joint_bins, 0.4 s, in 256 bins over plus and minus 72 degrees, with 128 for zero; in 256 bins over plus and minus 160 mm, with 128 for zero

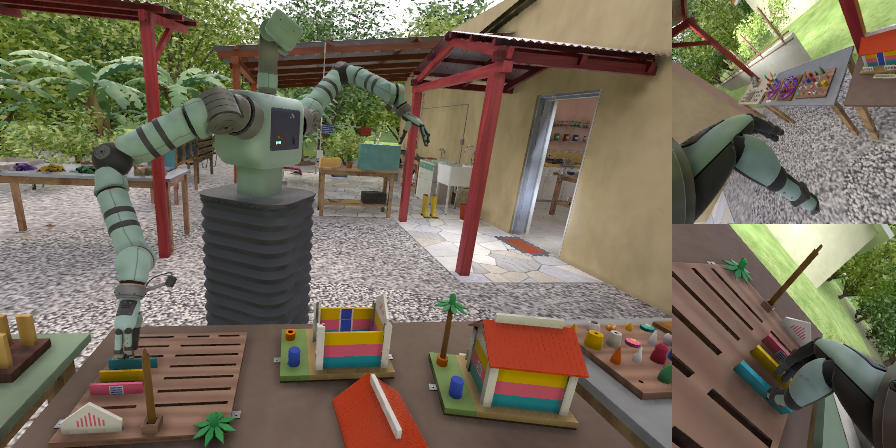R joints -53 41 3 93 -1 -30 98, 21 -578 762, 0 0 -100, 49 -87 0, 18, tips 13 24 105, 18 55 105, 4 55 105. L joints -12 135 11 114 117 -42 49, 433 354 1231, 0 0 -100, -100 0 0, 81, tips 13 10 103, 18 -89 104, 3 -90 105. Torso joints 368. Base. Camera 679 -1042 1280, -35 90 -27, 92 38 6

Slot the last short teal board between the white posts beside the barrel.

136 122 126 116 121 134 125 24 128 133 128 128 125 128 128 125 128 128 128 128 128 128 128 128 255 128 128 128 128 128 128 128 128 128 128 128 128 128
